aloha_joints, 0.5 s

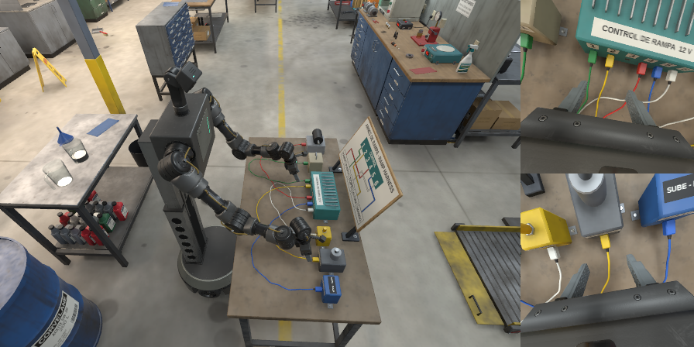R joints 36 7 23 70 -52 -92 27, 645 -371 981, 27 1 -96, 3 -100 0, 68. L joints 27 -2 -24 91 1 -96 23, 607 116 1003, 37 1 -93, 2 -100 0, 70. Torso joints 930. Base. Camera 479 -1025 2163, -6 70 -71, 100 6 -2
[0.466, -0.027, -0.411, 1.581, 0.023, -1.677, 0.402, 0.63, 0.623, 0.114, 0.403, 1.225, -0.912, -1.609, 0.470, 0.61, 0.930, 0.000, 0.000, 0.000]

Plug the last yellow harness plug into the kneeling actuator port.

[0.391, 0.049, -0.516, 1.853, 0.036, -1.793, 0.493, 0.63, 0.606, -0.011, 0.615, 1.418, -1.004, -1.806, 0.382, 0.63, 0.930, 0.000, 0.000, 0.000]
